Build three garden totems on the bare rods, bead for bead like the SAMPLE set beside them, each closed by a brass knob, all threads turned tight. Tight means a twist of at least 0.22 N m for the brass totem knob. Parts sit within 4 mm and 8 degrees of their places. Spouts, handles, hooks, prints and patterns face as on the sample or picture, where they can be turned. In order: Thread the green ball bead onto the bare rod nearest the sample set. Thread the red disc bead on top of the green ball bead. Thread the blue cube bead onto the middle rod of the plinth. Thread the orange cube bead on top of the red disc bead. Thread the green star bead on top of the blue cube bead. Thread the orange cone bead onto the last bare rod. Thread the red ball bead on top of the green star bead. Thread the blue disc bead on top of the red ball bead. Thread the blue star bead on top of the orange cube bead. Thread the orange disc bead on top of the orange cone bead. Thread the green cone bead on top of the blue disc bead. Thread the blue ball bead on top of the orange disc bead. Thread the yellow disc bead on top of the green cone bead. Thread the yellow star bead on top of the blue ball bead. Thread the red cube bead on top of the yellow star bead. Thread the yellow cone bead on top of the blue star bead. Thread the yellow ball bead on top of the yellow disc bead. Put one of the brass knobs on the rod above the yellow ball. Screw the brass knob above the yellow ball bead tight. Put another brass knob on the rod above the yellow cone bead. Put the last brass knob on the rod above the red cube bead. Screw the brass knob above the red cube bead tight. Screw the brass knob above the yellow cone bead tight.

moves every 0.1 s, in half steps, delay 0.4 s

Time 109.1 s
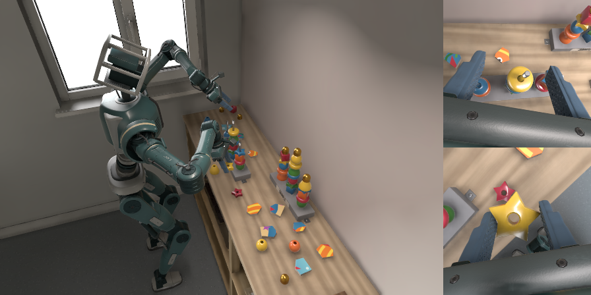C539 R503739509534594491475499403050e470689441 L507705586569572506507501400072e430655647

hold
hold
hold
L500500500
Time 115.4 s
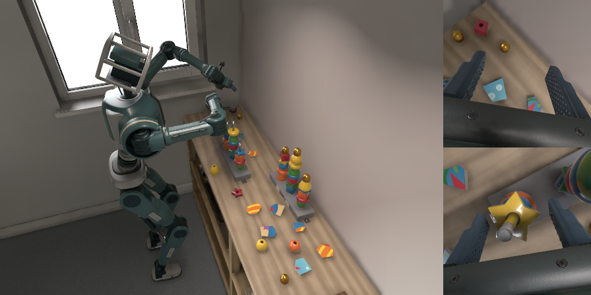C539 R503755600535594502508499400070e491692526 L505720660541572556580501440072e422666670

R445480438500506491500 L505584574500486500500e508544511
R444516424500506488500 L504584575500486500500e511546508
R454544418500506488500 L507584575500486500500e513546505
R466568420500506488500 L507584575501486498500
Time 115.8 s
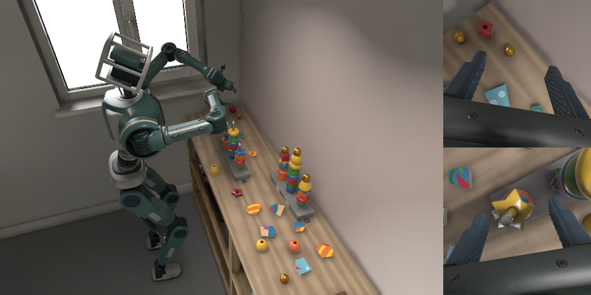C539 R502745599535594502508499400070e491687524 L506729667538572558583501445065e423669671

R478578424500506488500e509528464 L507586575501486498500e512560502
R486584426500506488500e506534469 L507586575500488500500e512572502
R488584430500506488500e505540471 L505584574500488500500e518568496
R491582433500504491500e505544475 L505580569500488500500
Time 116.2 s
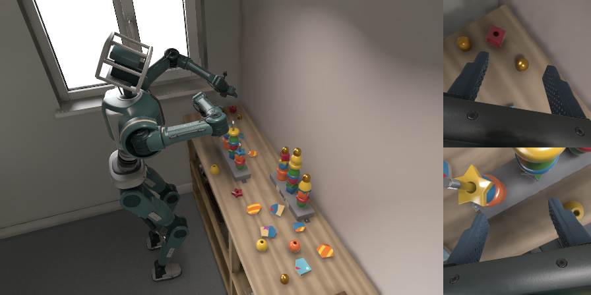C539 R492745587541591501504499400070e493685515 L507744681532572561588502452065e425678673

R492574441500504491500 L506572563501488498500
R495556456499504493500 L506554547500492500500
R495534472 L505534528500494500500
R498516487499502497500 L502514513
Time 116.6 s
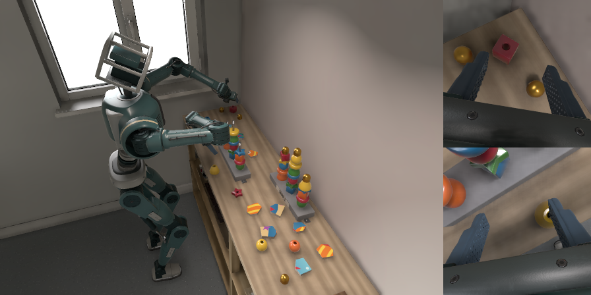C539 R487762571549587499500499400070e494692508 L509762696526572564592502461065e428692673

hold
R500500500
hold
R500500500 L502500501
